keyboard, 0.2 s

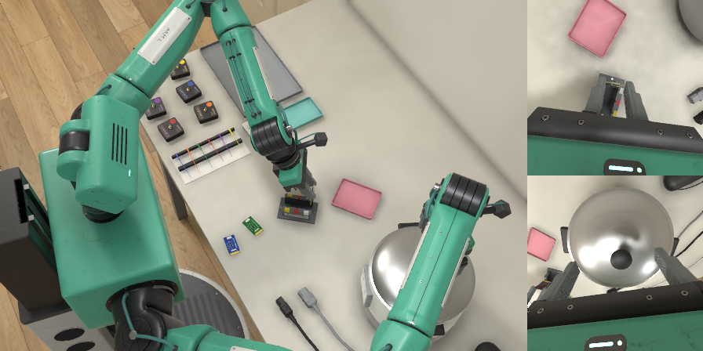R 315 1203 555, 0 100 0, 31 0 -95, 110. L 76 1362 791, 44 89 -12, -8 -9 -99, 27. Camera 1473, -2 85 52, 100 3 0

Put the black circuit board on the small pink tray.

L> d23 r2 w8 k6 q8 j13 x5
